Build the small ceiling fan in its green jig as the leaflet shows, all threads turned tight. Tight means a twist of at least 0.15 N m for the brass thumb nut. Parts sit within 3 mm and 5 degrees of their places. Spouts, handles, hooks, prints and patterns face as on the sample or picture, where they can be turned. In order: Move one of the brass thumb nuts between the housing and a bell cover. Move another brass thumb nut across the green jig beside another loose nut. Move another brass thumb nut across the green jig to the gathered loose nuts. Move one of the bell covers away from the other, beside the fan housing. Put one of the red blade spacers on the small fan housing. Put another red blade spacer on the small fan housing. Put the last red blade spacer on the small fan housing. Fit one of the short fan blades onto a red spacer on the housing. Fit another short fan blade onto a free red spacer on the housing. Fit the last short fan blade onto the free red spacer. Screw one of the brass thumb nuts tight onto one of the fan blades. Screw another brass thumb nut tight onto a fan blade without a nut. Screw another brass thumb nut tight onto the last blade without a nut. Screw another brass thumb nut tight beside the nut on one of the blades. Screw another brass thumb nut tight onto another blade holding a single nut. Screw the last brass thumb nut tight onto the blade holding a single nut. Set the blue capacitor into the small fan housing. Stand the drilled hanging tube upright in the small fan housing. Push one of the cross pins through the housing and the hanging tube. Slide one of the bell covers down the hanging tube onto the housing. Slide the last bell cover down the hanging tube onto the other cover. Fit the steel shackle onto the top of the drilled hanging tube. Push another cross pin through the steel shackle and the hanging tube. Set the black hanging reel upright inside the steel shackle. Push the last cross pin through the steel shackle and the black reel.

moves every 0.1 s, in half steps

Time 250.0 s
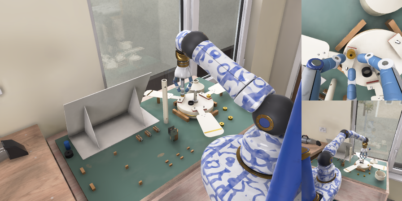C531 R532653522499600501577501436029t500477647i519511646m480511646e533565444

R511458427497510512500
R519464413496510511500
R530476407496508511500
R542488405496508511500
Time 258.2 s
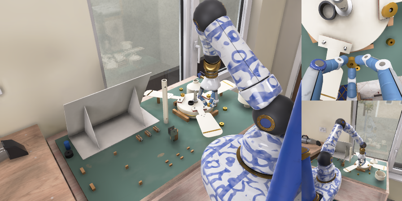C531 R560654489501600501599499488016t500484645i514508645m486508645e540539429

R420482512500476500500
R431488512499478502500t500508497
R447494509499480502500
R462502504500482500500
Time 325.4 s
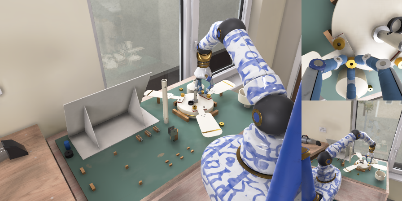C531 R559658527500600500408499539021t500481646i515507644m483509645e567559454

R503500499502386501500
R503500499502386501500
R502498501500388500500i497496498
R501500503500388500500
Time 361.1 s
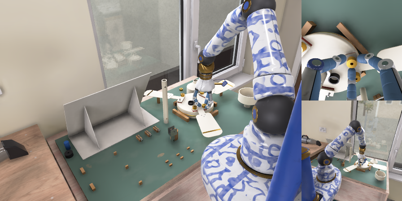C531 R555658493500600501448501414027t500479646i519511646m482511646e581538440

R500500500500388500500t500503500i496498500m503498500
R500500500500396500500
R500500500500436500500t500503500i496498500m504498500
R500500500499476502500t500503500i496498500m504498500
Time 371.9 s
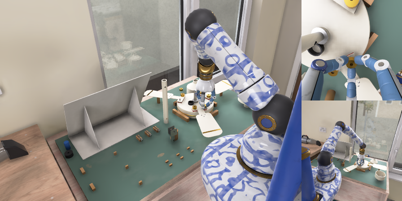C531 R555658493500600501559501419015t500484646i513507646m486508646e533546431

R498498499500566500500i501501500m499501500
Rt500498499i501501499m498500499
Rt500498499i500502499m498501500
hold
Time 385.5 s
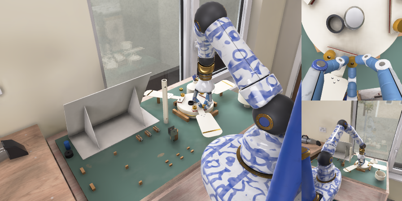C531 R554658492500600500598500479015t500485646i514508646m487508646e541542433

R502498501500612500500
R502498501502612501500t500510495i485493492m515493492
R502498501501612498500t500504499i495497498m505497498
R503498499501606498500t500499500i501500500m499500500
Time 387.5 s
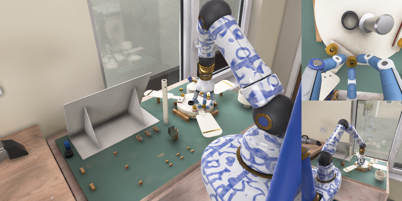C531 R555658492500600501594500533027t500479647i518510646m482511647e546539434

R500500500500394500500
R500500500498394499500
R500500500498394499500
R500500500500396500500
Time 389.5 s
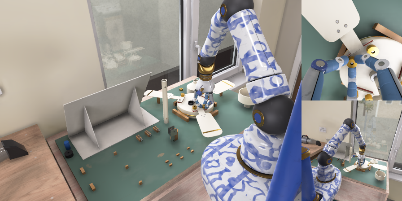C531 R555658493500600501454499589015t500484646i514506646m488509646e562536437

R498496499500562500500i478491487
R498496499500556500500
R500498500500556500500
R500498500500556500500t500514493i481494490m517488489
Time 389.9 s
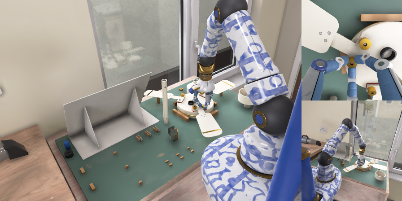C531 R555658492500600501491499600015t500485646i514506646m487508646e557537436

R498496499500556500500t500512494i483495491m515489490
R498496499500556500500
R500498500500556500500
R500498500500554500500t500513493i481494490m517487488
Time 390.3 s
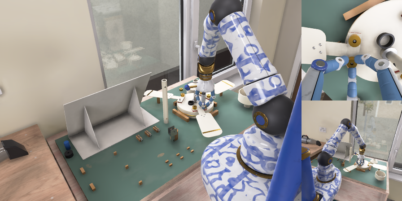C531 R555658492500600500537500593015t500485646i514506646m487509646e553538435

R500498500500554500500t500511495i484497492m514488491
R497498501500556500500
R500496500500556500500t500512494i481496491m515486489
R500498500502556501500t500514493i479496489m518484487
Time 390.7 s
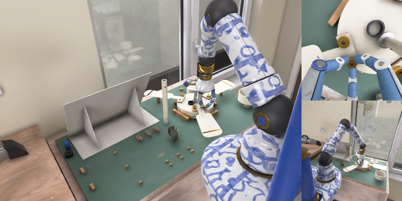C531 R554658493500600500567500574015t500485646i515506646m487510646e550539435

R500498500501556498500t500515492i476495487m519482485
R500496500501556498500i476497487
R499498502500554500500i475498487m518480485
R500498500500542500500i475499487m517479485
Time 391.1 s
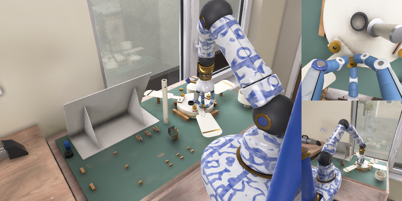C531 R554658493500600501593500537015t500485645i515504645m489512646e546540434

R500496500500528500500
R500498500500520500500i474500487m516477485
R500500500500498500500
Ri474501487m515476485
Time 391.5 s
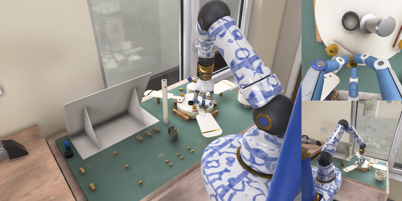C531 R554658493500600500597500526015t500485645i515504645m489512646e545540434

hold
Ri474502487m515475485
hold
Rt500512494i479499490m514480488
Rt500505498i492499497m506493497
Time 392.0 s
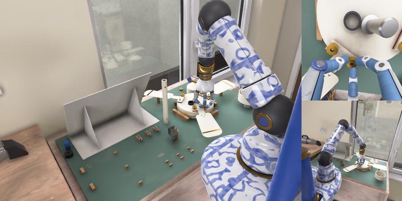C531 R555658493500600500596500528015t500485646i511511645m489511646e545540434

Rt500501500i502497500m500501500
Rt500499500i503498500m499501500
Rt500499499i503498500m498501500
Rt500498500i503498500m497500500
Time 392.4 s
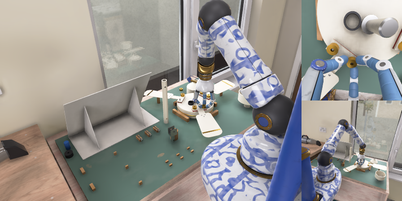C531 R554658493500600500596500528019t500483646i514509646m488513646e545540434

Rt500496500i505499500m496501500
Ri505499500m496501500
Rt500498500i503500500
Rt500499500i502502500m497499500
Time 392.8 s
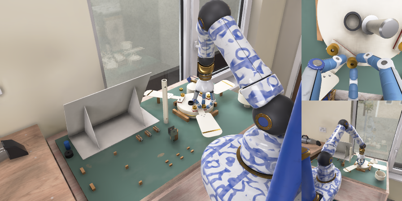C531 R554658493500600500596500528027t500479646i519508646m483515646e545540434

Rt500498500m497498500
Ri500503500
Rm498498500
hold
hold
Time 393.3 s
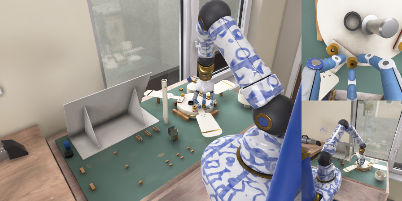C531 R554658493500600500596500528029t500478646i519511646m480511646e545540434

R500482500
R498466499500498500500
R489464502501490503500
R474472505503480503500
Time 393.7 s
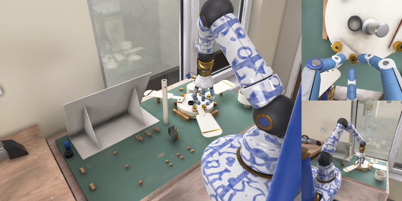C531 R553652493499600501595501532029t500478646i519511646m480511646e546538431

R460478510504472506500
R444478517504468506500
R436482527506464507500
R431492533506464507500
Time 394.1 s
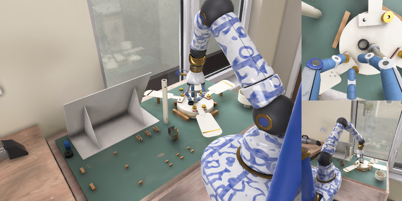C531 R540649497495600504584502555029t500477646i519511646m480511646e546537430

R434498537505466509500
R437500540505466509500
R442502539506470507500
R448504535507474505500
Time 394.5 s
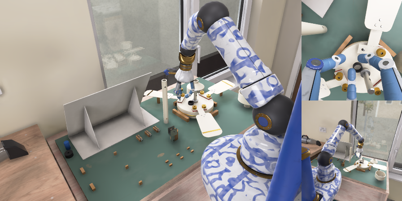C531 R527649506489599506568503573029t500477646i519511646m480511646e544541434

R455502532507478505500
R464502527505480504500
R470502523505484504500
R474502518503488503500
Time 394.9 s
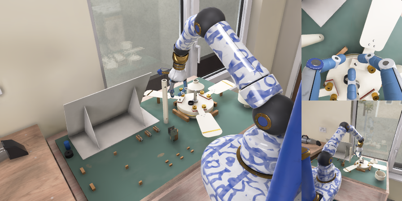C531 R519649511486599507558502582029t500477646i519511646m480511646e543546438

R486500509501492503500
R497500503
R499498502502500501500
hold
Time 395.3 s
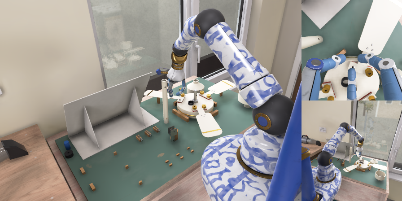C531 R518649512485599508556502583029t500477646i519511646m480511646e543547439

R500500500
B500495500
B500486500
B500475500
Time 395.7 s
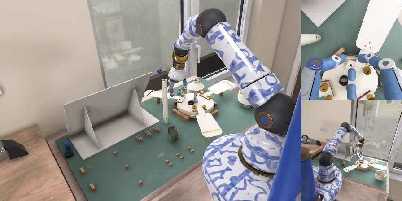C531 R521649514485599508556502583029t500477646i519511646m480511646e544547440

B500465500
B500457500
B500451500
B500447500
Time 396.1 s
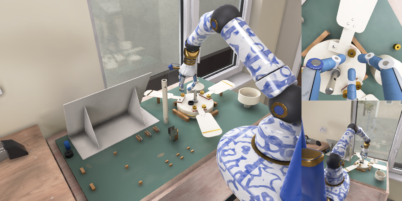C531 R537649525485599508556502583029t500477646i519511646m480511646e559547450

B500445500
B500444500
B500445500
B501450500
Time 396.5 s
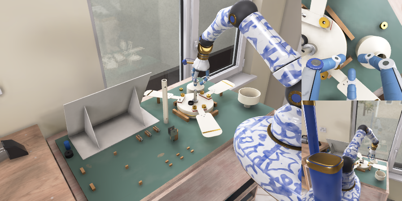C531 R554649538485599508556502583029t500477646i519511646m480511646e578547464

B501455500
B500463500
B499472499
B500481500
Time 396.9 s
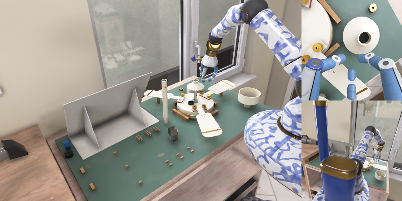C531 R568649548485599508556502583029t500477646i519511646m480511646e591547474

hold
hold
hold
hold
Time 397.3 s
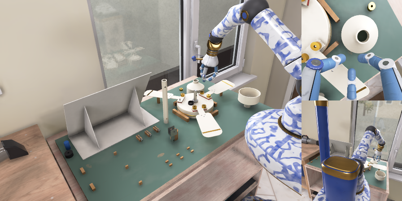C531 R568649548485599508556502583029t500477646i519511646m480511646e593547475

hold
hold
hold
R486498508502494501500
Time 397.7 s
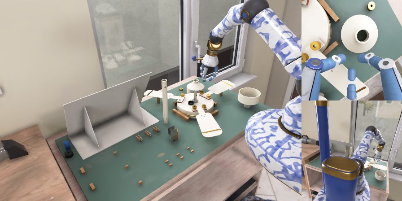C531 R568649549485599508556502583029t500477646i519511646m480511646e593547475

R471494519504486501500t500499500i501501500
R458492524506478502500
R452494529507476503500t500498500m499501500
R443494536509472506500
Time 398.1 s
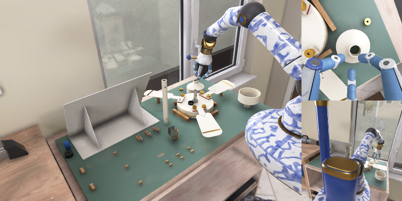C531 R560648553483598509544499590031t500476646i520512646m480511646e591551477

R433498538510468506500i501501500m498501500
R432510538511466504500
R430522537511464504500t500499500i502501500m498501500
R435532535513466505500
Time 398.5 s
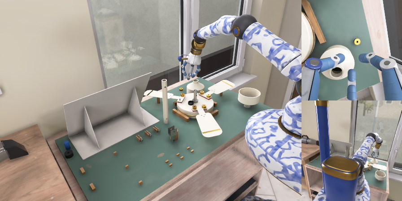C531 R544650562477597511517493598034t500475646i522513646m478513646e588564483

R441536531513468505500t500498500
R452536524513472505500
R462534520511476504500
R473530515509480504500
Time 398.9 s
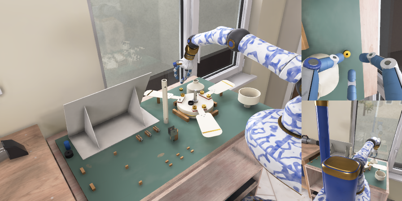C531 R535657567473595514500486599036t500473646i522513646m477513646e586578487

R481530510507484505500
R490528505
R497524501502498501500
R500514500
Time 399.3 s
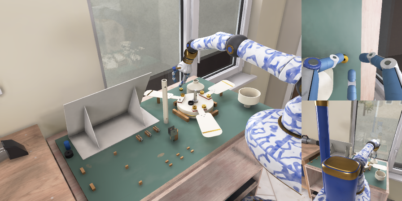C531 R532663568470594514493483598037t500473646i522513646m477513646e586585488

R500504500
hold
hold
R500512500
R500524500
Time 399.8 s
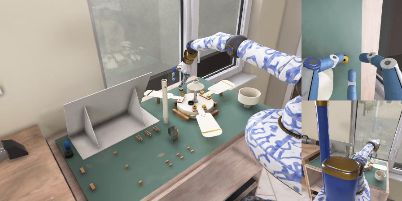C531 R532664568470594515493483598037t500473646i522513646m477513646e586586489

R500532500
R500532500
R500526500
R500518500
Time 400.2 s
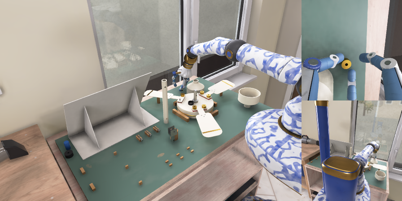C531 R532671568470594515493483598037t500473646i522513646m477513646e586590489

R500510500
hold
hold
Rt500501500i499499500m502499500
Rt500507500i497498500m504498500
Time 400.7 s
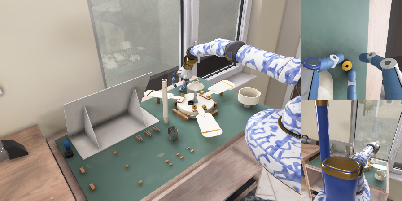C531 R532672568470594514493483598036t500474646i522513646m478513646e586591489

Rt500503500
Rt500504500i497498500m504498500
Rt500504500i497498500m504498500
Ri497498500m503498500
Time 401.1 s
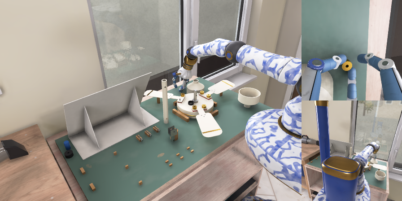C531 R532672568470594515493483598026t500480646i518511646m482511647e586592489

Rt500501500i499499500m500499500
Rt500501499i497498499m504497498
Rt500503498i495497497m507495496
Rt500504498
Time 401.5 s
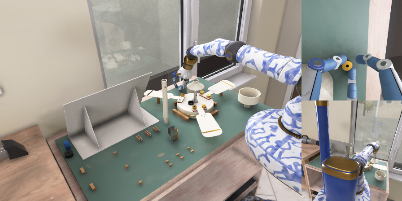C531 R532672568470594515493483598021t500480646i515508645m484510646e586591489

Rt500506498i495497498m506495497
hold
hold
R501482498m505494498
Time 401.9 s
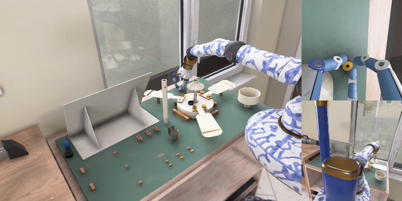C531 R532672568470594515493483598017t500481646i511506643m485511645e586591489

R501466496498498499500
R498458484498488499500m505493497
R495458468499480497500
R491456441499472497500
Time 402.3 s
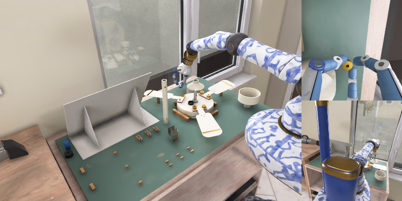C531 R531664563470595511483483597017t500481646i511506643m485510646e586582488

R489456418499466497500
R490456406499464497500
R489460401499464497500
R488462399498464499500m504493498
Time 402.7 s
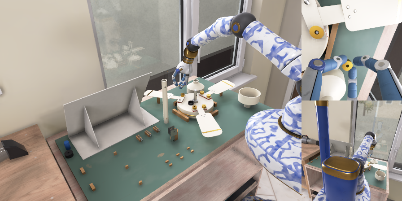C531 R529655543469595503458483589017t500481646i511506643m485510646e586561480

R486466398496466499500
R487472401496466499500
R488480405497466501500
R489488418497468501500m504492497
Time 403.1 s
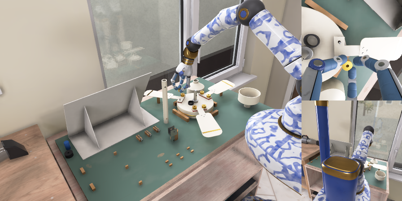C531 R526650522469595495437484576017t500481646i511506643m485510646e588548473

R491496436497472501500
R494504455497476501500
R496510471499480504500
R498516484499488502500
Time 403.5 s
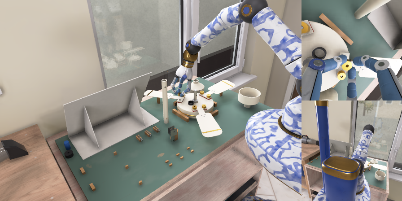C531 R525651513469595490426483565017t500481646i511506643m484509646e589545471

R498520493
R500514500
hold
hold
